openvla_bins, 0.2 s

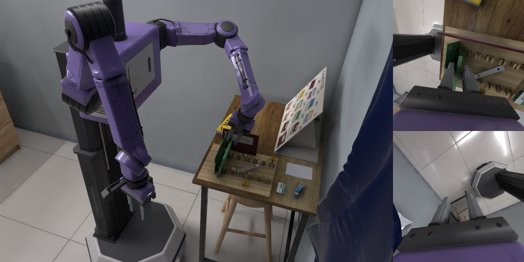R -166 236 990, -2 79 61, -76 -40 50, 40. L 150 34 1390, -30 69 66, 89 44 -6, 24. Base. Camera 992, 1 -80 -61

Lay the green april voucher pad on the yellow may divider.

128 128 128 128 128 128 109 126 128 128 123 137 116 64 128 128 128
